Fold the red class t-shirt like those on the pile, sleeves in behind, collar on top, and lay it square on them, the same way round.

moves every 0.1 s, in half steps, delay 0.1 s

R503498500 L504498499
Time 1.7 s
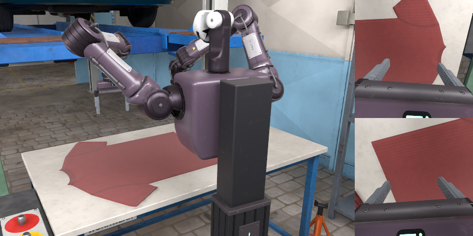C518 R500620621500600500408500460110e566513590 L433604578500600500408500460110e429524503

E491496
E468486
R503500497 E435472
E403459
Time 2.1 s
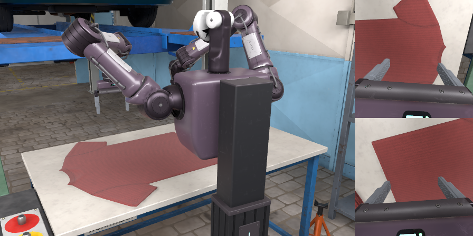C518 R500620621500600500408500460110e566513590 L433604578500600500408500460110e429524503

E378449
E367444
E369444
L502498499 E386451
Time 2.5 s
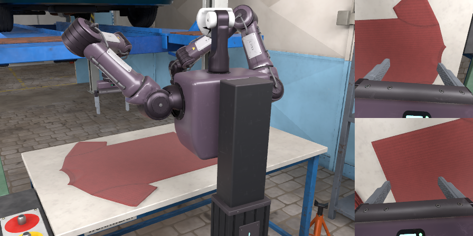C518 R500620621500600500408500460110e566513590 L433604578500600500408500460110e429524503

E414463
E450479
hold
hold
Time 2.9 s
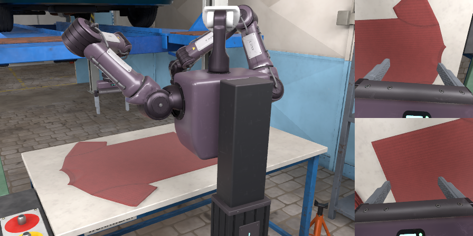C518 R500620621500600500408500460110e566513590 L433604578500600500408500460110e429524503

hold
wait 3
R504498499
R504488499e496492503 L502490500e499490504
R504474499e496478503 L502474500e499474504
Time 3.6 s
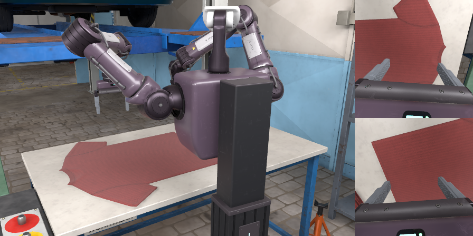C518 R500620621500600500408500460110e566512590 L433604578500600500408500460110e429524503

R502460498e496464503 L504458497e501462504
R504450497e498458498 L504448497e503454504
R504448499e500458498 L504448497e505454505
R504456499e498462502 L504456499e503458505
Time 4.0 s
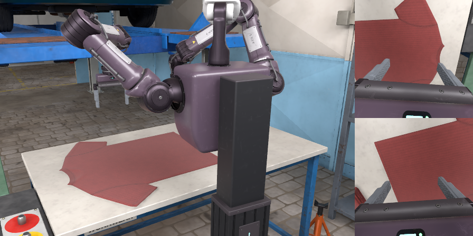C518 R500610621500600500408500460110e567503590 L433594578500600500408500460110e430514502

R502460500e496464503 L504458499e501460506
R502462500e495464503 L502462500e499460506
R502460500e496462503 L502460500e499460504
R504460497e496462503 L504460497e499460504
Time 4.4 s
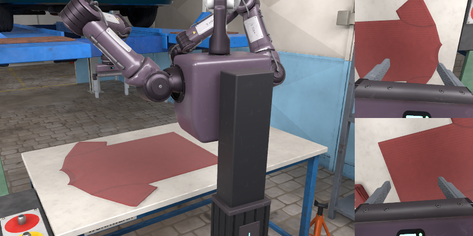C518 R500601621500600500408500460110e567495590 L433586578500600500408500460110e430505503

R504464497e495464505 L504464497e497462505
R504476497e491470508 L504476497e495468507
L504490499
hold
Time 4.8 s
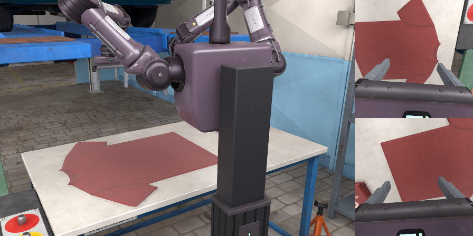C518 R500595621500600500408500460110e566488591 L433579578500600500408500460110e429499503

hold
hold
hold
E504501
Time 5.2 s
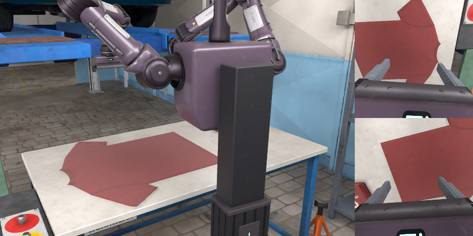C518 R500595621500600500408500460110e566488590 L433579578500600500408500460110e429499503

E522509
E553522
E586537
E612548
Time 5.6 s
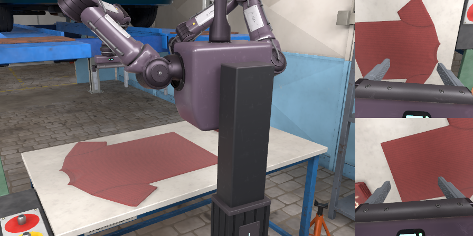C518 R500595621500600500408500460110e566488590 L433579578500600500408500460110e429499503

E624553
E619551
E599542
E565528
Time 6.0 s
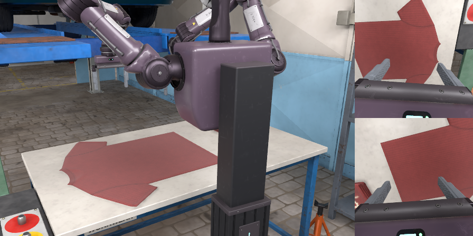C518 R500595621500600500408500460110e566488590 L433579578500600500408500460110e429499503

hold
hold
hold
hold
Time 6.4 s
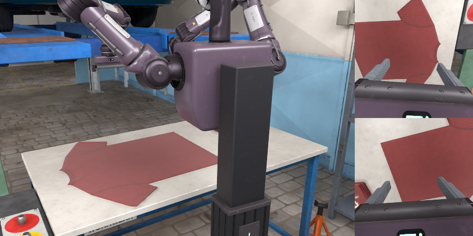C518 R500595621500600500408500460110e566488590 L433579578500600500408500460110e429499503

hold
hold
R506502499500502500500 L504506498500502500500
R511508498500506500497 L505514496500506500497
R514514498500510500500 L506522495500508500500
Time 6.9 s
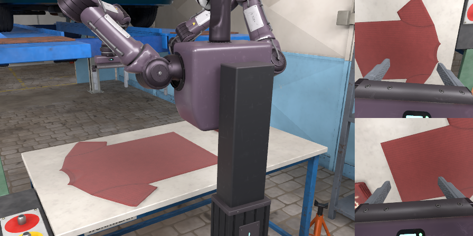C518 R501596621500600500408500461110e567488591 L433580578500600500408500461110e429500503

R516516499500512500500 L507528493500508500494
R520520497500512500500 L509534491500512500500
R522524496502514501500 L509540491502514501495
R526528499502518501493 L510546490502516501500
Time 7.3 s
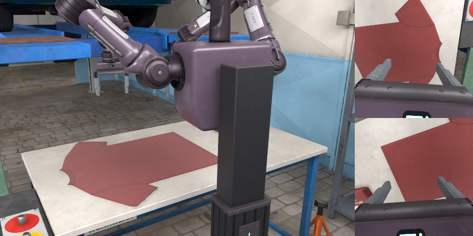C518 R504601621500600500404500471107e568489593 L434589577500600500405500470101e426503503

R528532498500522500488e509516529 L510550485500518500496
R530536496500524500500e513520534 L513556482500520500500
R531538498500524500495e515522538 L516560482500522500495
R534540497500526500500e519528543 L516562477500522500500
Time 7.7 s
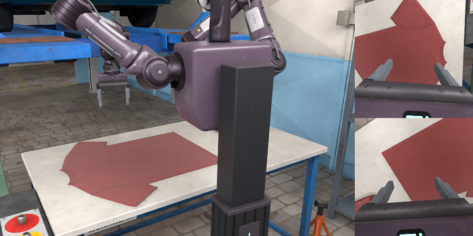C518 R509608620500600500401500486090e571493600 L436600574500600500402500483092e422507503

R532540496500526500495e521532547 L515560476502522501496
R533542494500526500500e524536546 L516558474502522501500
R535540496500526500495e525540545 L517556473500522500496
R535540496500526500500e526542543 L516556470499522502500
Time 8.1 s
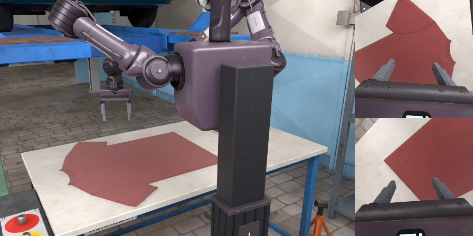C518 R516617620500600500400500506080e577501610 L439614569500600500400500500084e419511504

R533540499502526501495e524544542 L516554470500522500495
R532542496500526500500e524546539 L516554470500522500500
R532542496500526500495e525548537 L518552468500522500496
R534540497500526500500e527550534 L516550467502522501500
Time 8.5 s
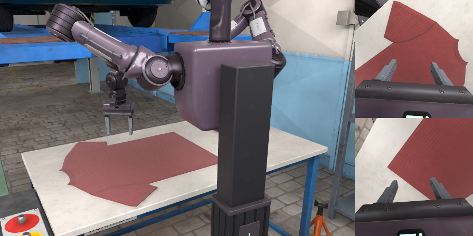C518 R523627619500600500404500526070e583511619 L442627562500600500401500517075e416516507

R534540497500526500495e528550530 L517548466502522501496
R532542496500526500500e529554528 L517546466500524500500
R532540496502526501495e531554525 L517544466500524500494
R534540497502526501500e532554520 L518544464500526500500
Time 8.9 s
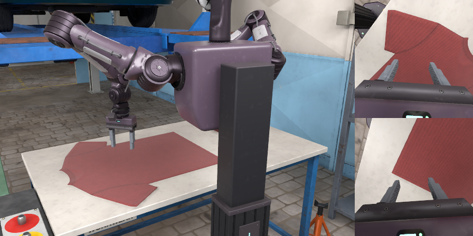C518 R530636619500600500411500545060e590523625 L445638555500600500406500535065e413520508

R534540497500526500495e532556518 L519544462500528500495
R532542496500526500500e531556515 L520542458500532500500
R532542496500526500495e532556510 L520540455500532500494
R532540496500524500500e534556507 L521538453500532500500e487540488
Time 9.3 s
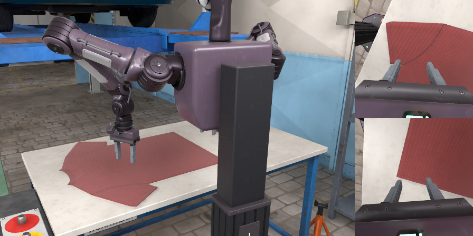C518 R537646618500600500422500562050e598535628 L449648547500600500417500555054e411526510

R531538495500524500496e535554503 L520536451500532500495e480578442
R530536496500524500500e532550500 L518532451502530501500e488610393
R525532496502522501497e530546496 L516528453502526501497e501600395
R520524497502516501500e521534498 L513518465499518502500e513564433
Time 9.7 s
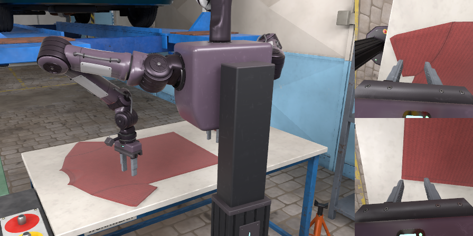C518 R543654618500600500435500576043e606546628 L454656537500600500432500573046e409545491

R513514499500508500500e511522498 L508510479499512502500e511534464
R510512503500506500500e512518497 L506508485500508500500e506516475
R509510501500506500500e510518497 L506508485500508500500e509512477
R510508497500506500500e508514499 L508508486500508500497e506516482
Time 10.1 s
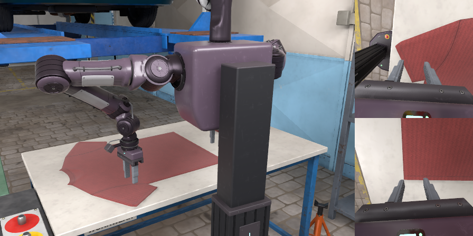C518 R546658618500600500441500581043e609550627 L455659532500600500439500579046e411550485

R508508496500506500500 L508506486500506500500e506514485
R507506497500504500500 L505504486500506500500e503508485
R506504499500504500500 L505504489500506500500e505508486
R506506499500504500500 L506506487500506500500e503508490
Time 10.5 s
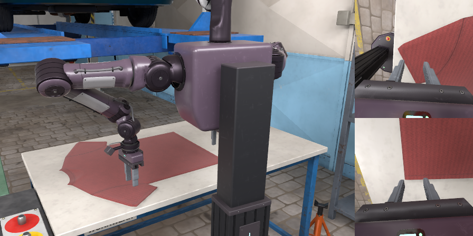C518 R547660617500600500444500583043e610552627 L456660529500600500444500583043e412551482

R507506497500504500497 L505504489500504500500e501506491
R508506499502506501500 L505504486499506502500e504504491
R508508499502506501500 L506506487500508500500e506504487
R507508497500504500500 L507506490e506504492
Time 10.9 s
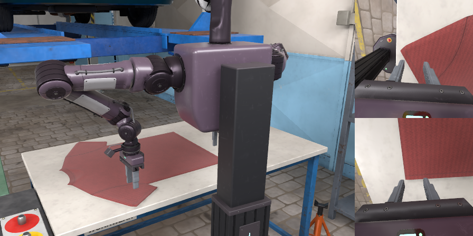C518 R548661617500600500447500585040e611553626 L457661527500600500447500585043e413552479

Le502504497
hold
hold
hold
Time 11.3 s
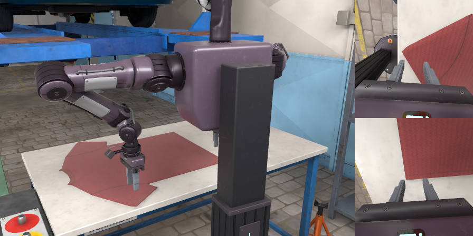C518 R549662617500600500448500586040e611553626 L458662526500600500448500585043e413552479

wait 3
R504498498
hold
hold
R501502498 L502502497
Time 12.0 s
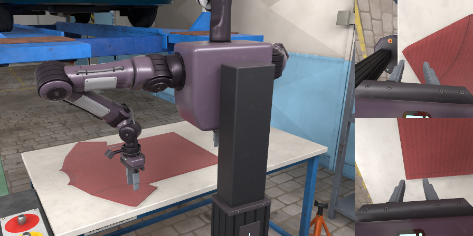C518 R549662617500600500448500586040e611553626 L458662526500600500448500585043e413552479

R501508498 L502508497
R503514500 L500512497
R504518498 L500516497
R502522497 L500522497
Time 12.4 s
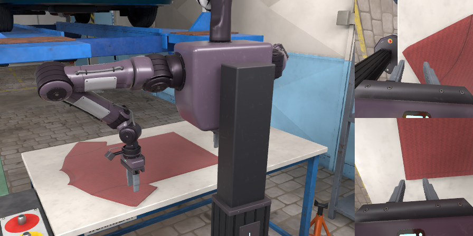C518 R549664617500600500448500586040e611554626 L457664526500600500448500585043e413553480

R503524500 L500526497
R503528500 L500528497
R503532500 L498530496
R503530500 L498530496
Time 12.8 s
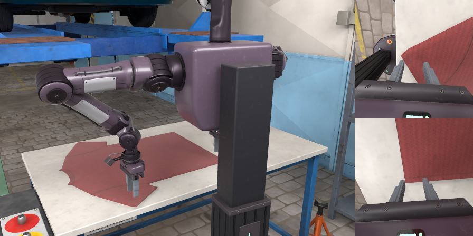C518 R550670617500600500448500586040e609558627 L457670526500600500448500585043e412556482

R504526498e501522498 L498528496
R506522499e503526495 L500522497
R503518500e505522496 L501518498
R503514500 L501514498
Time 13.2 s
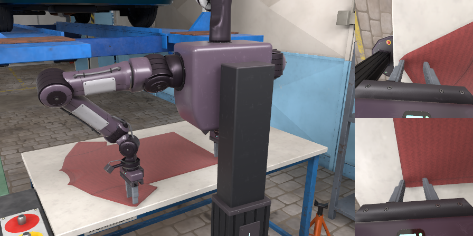C518 R550676617500600500448500586040e609563626 L456677525500600500448500585043e411559484

R503510500 L501508498
L500504497
R501502498
hold
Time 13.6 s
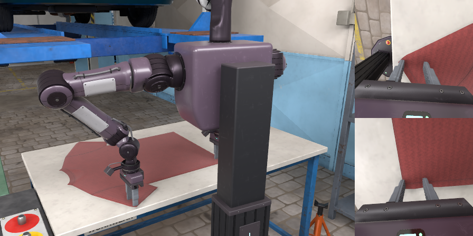C518 R550677617500600500448500586040e609563626 L456677525500600500448500585043e411559484

hold
R500504500500500500494 L499504502499500502494
R499504504500500500490 L498504503499500502490
L497504505502500501500
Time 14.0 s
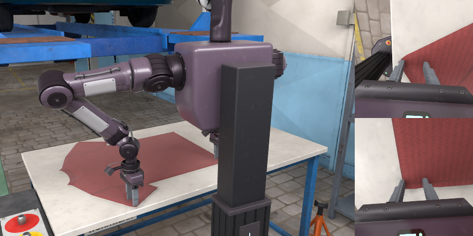C518 R550678618500600501448499586030e609563626 L456677526500600500448500586043e411560485

R498504503498500499492 L495504507502500501490
R498504503 L497504505
R498504503499500502497 L497504505500500500490
R499504504 L494504505
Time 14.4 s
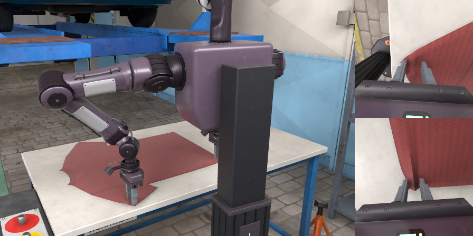C518 R549678619500600500448500585022e609563626 L456677527500600500448500586023e411560485

R500504503500500500494 L495504504500500500494
R499504504 L495504507
R499504502498500499497 L497504505500500503495
R498504503 L497504505
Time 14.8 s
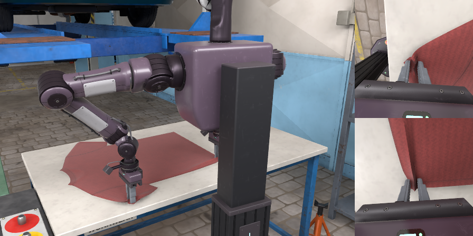C518 R549678620500600500448500585013e608563627 L455677528500600500449500586013e411560486

R499504504500500500493 L498504503500500500494
R498504506500500500493 L495504507500500500494
R498504506 L495504507
R498504506 L495504507
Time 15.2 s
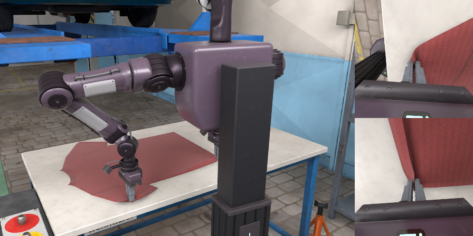C518 R548677621500600500448500585005e607563627 L454677529500600500449500586005e411561486

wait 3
R501504498
hold
hold
R500500500 L499498502
R500498500 L498490503
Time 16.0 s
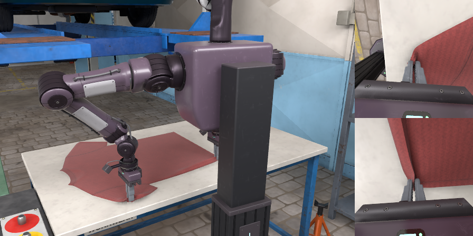C518 R548677621500600500448500585005e607563627 L454677530500600500449500586005e411561486

R500496500498500499500 L497482505
R502492501 L498476506
R502488501498500499500 L497470505498500499500
R499486502496500499500 L494466508
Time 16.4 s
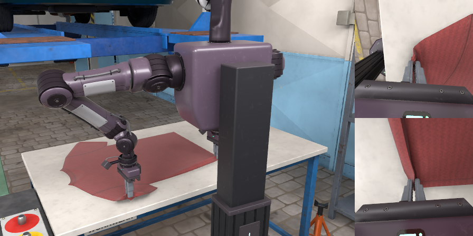C518 R547675622501600498448502585005e607563627 L452671531500600499449501586005e411559485

R498484503496500499500 L494460513498500499500
R499484504497500498500 L491458516
R498482506497500498500 L489452519497500500500
R497482508495500497500 L488450523
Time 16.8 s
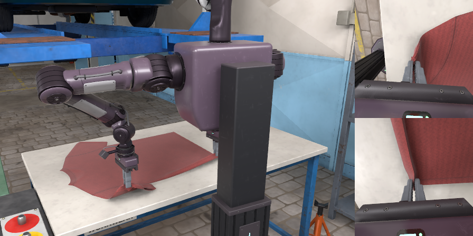C518 R547672623502600496448505585005e606561628 L450663535501600498449502586005e411556483

R496482509495500497500 L486450527497500498500
R496482509495500497500 L483450527
R493482510495500497500 L482452532498500499500
R493482510495500497500 L481454533498500499500
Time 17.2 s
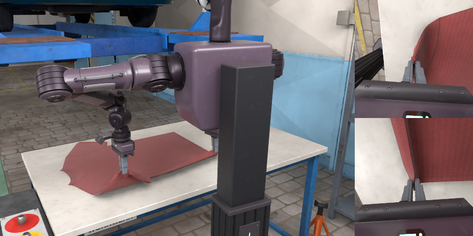C518 R545668625505600492448510585005e604559628 L446652541502600497449504586005e411555484

R495484511495500497500 L479458537496500499500
R495486511495500497500 L479462537
R495488511496500499500 L480468535498500499500
R496490509496500499500 L484474530498500499500
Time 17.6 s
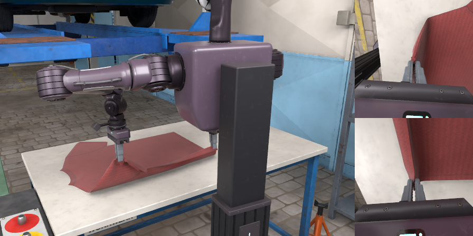C518 R543665628507599488449514585005e601558629 L441643550503600494448506585005e409557489

R496490509497500498500 L485478528498500499500e490496532
R496490509497500498500 L482478532
R495492511497500498500e490498503 L480478535498500499500e491476537
R494494513495500497500e479500505 L479482537e490472545
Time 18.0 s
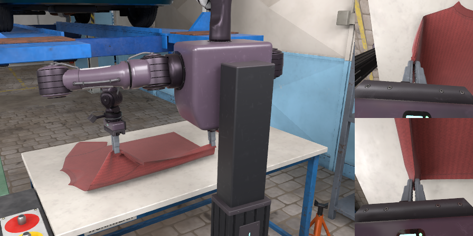C518 R542663631509598485449518584005e599557630 L437639557505600493449508585005e408555495

R492494514495500497500e474496506 L472480546e491472547
R492494514495500497500 L471484548497500500500e493480551
R495496514495500497500 L473490545e496476551
R494498515495500497500 L475496546498500499500e499470556
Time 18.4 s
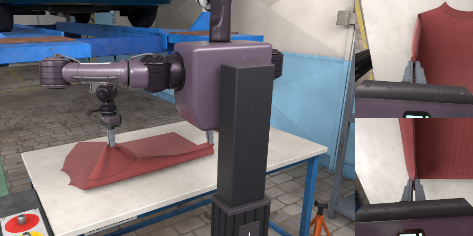C518 R540663634511598481449522583005e593556631 L431636567505600491449510585005e406549505

R492498514495500497500 L475498546e502472556
R492500514497500498500 L473504545498500499500
R492502514497500498500 L473508545
R492502514495500497500 L476512544498500499500
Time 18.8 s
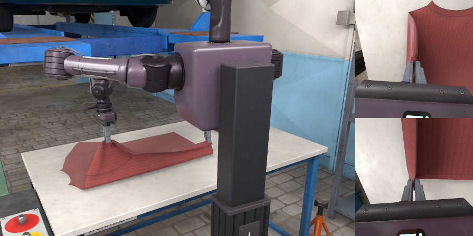C518 R538663638513597478450526583005e588557631 L424637578506599490449512585005e407545516

R494504513494500498500 L476516544
R494506513494500498500 L474520543498500499500
R494508513495500497500 L477524540
R494508513495500497500 L478528541
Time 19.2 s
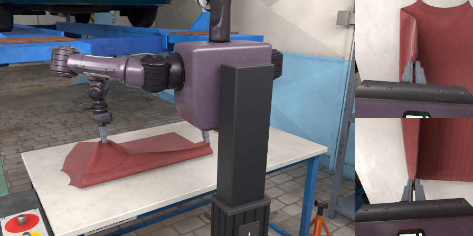C518 R536664641516595474451531581005e581558631 L419642587507599488449514585005e408546527

R495510511497500498500 L478532538497500500500
R495512511497500498500 L480536535
R496512509495500497500 L482540536498500499500e520514561
R496512509495500497500e450508491 L481542533
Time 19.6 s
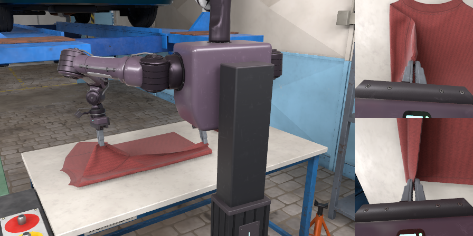C518 R534667644518594470452535580005e574561630 L413650596508599486449516584005e412549539

R496514509495500497500e450508487 L482542532500500500500
R496514509497500498500 L484546526
R497514508497500498500 L485544524498500499500
R500510503 L491530516
